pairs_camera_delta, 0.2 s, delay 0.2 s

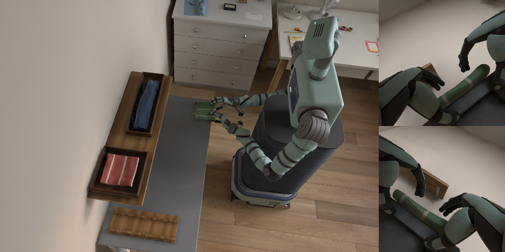R 142 -115 1643, -90 40 17, -37 -50 -78, 56, tips 13 5 105, 18 73 106, 4 74 105. L 131 -52 1599, -80 -19 57, 35 62 70, 56, tips 13 -5 104, 18 -73 105, 3 -73 105. Base. Camera 2111, 4 -55 -83

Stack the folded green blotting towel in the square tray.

R: position x=-6 y=-10 z=-13 rotation rx=+0.0 ry=+0.1 rz=+0.0 grip=+1 thumb thumb_x=+0 thumb_y=+0 thumb_z=+0 index index_x=+0 index_y=+0 index_z=+0 middle middle_x=+0 middle_y=+0 middle_z=+0 | L: position x=-6 y=-9 z=-13 rotation rx=-0.1 ry=+0.0 rz=+0.0 grip=+1 index index_x=+0 index_y=+0 index_z=+0 middle middle_x=+0 middle_y=+0 middle_z=+0 | base forward=+0 left=+0 turn_left=+0.0
